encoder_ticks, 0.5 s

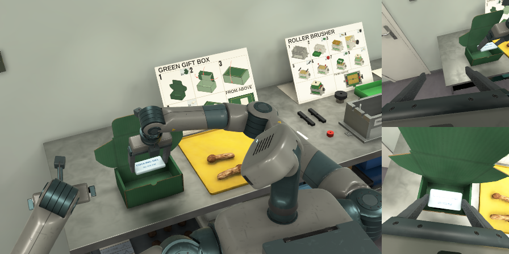R joints 98 -12 -79 80 -109 98 82, 602 227 982, 40 5 -91, 13 -99 0, 106. L joints -40 75 97 144 -87 96 38, 377 495 1101, 76 5 -64, 4 -100 -3, 128. Torso joints 583. Base. Camera -633 371 1947, 81 -20 -56, -26 -96 -5
3157,1915,1145,2958,813,3158,2979,106,1591,2896,3147,3684,1056,3137,2484,128,583,0,0,2048

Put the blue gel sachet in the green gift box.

3120,1914,1112,2933,780,3117,2962,105,1591,2896,3147,3684,1055,3137,2483,128,583,0,0,2048
